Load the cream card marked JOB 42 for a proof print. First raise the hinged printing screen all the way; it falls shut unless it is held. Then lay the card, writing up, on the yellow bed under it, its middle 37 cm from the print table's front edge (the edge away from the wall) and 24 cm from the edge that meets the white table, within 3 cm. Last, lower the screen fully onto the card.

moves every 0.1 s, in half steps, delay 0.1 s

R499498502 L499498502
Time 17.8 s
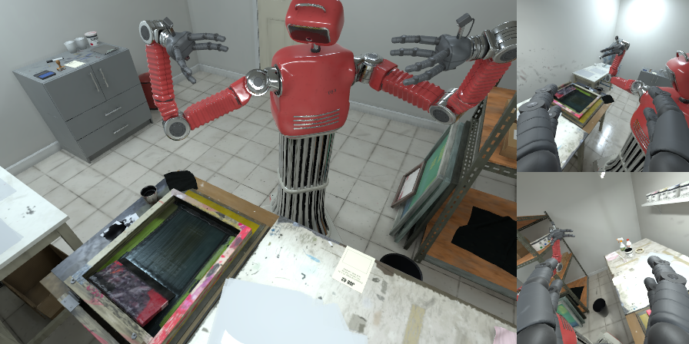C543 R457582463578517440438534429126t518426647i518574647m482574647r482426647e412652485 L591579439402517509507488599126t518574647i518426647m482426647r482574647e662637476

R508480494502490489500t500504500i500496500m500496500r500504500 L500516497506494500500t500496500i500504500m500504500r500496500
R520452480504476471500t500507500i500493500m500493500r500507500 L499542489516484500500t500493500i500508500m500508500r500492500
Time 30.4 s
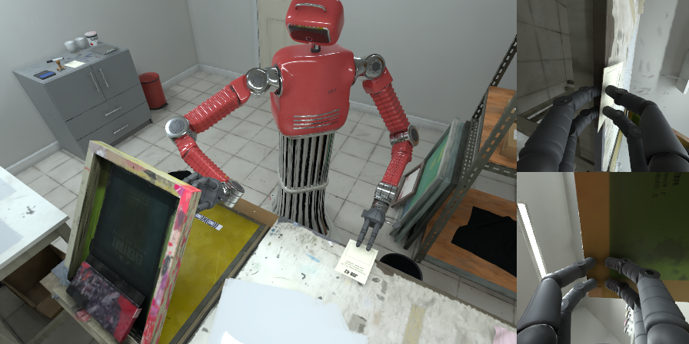C543 R445638380461431439463573442013t518483646i518511644m482511644r482483646e418657477 L587734398451537422480407468000t518510647i518494647m482492648r482507648e655700515

Ri500516506m500515505 Lt500496498i500508497m500509496r500490496
Ri500517506m500517505 Lt500491495i500518491m500520491r500480491
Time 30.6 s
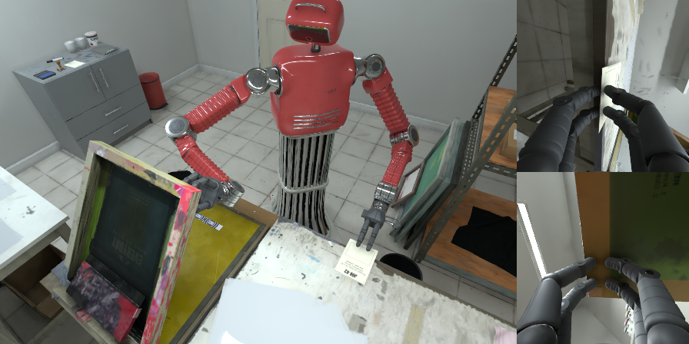C543 R446638380461431439463573442013t518483646i518511644m482511645r482483647e418657477 L587734398451537422480407468000t518508647i518493647m482492647r482508647e655700515

Ri500518506m500518505 Lt500485491i500528484m500528485r500473485
Ri500519506m500518505 L499498502t500484491i500527484m500528484r500473484
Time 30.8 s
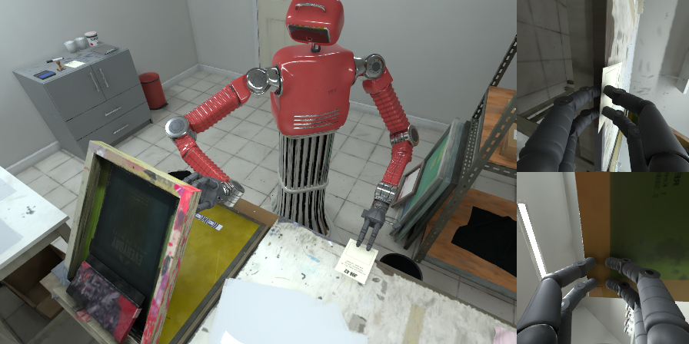C543 R446638381461431439463573442013t518483646i518512645m482512645r482483647e418657477 L587734398451537421480407468000t518508646i518495647m482493647r482506647e655700515

R491490489i500520506m500519506
Ri500521506m500519506 Lm500526485r500474485
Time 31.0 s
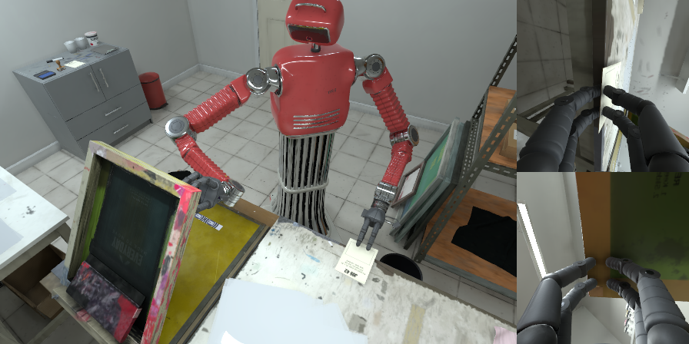C543 R446638381461431439463573442014t518483646i518512645m482513645r482483647e418657477 L587734398451537421480407468000t518507645i518495646m482494647r482506646e655700515

Ri500522506m500520506 Lt500486492
Ri500522506m500520506
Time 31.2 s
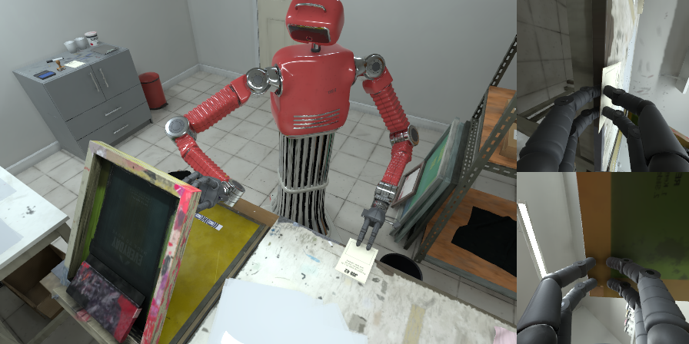C543 R446638381461431439463573442015t518483646i518513645m482514645r482483647e418657477 L587734398451537421480407469000t518507645i518495646m482494647r482506646e655700515

R491496489504500498500t500498500i500525505m500523505r500498499 L500496500500502500500
R495512496516500490500t500495500i500530504m500528504r500494499 L503486503496502502500
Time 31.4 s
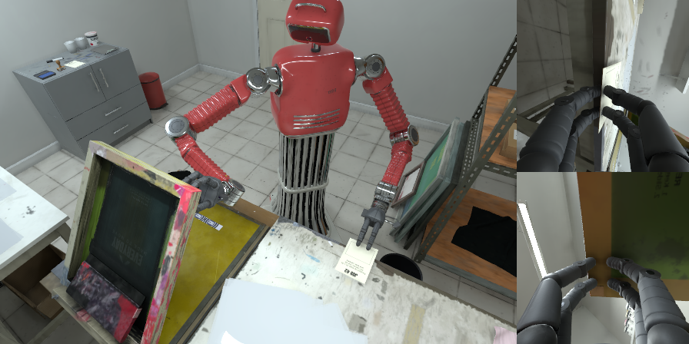C543 R446638381461432438463573442016t518483646i518514646m482515646r482483647e418657477 L587734399450537422480407469000t518507645i518496646m482494647r482506646e655700515

R502522507526502483500t500493500i500531502m500529502r500493499 L500476506493500505500
R510522519528500480500r500494500 L492472509492502506500
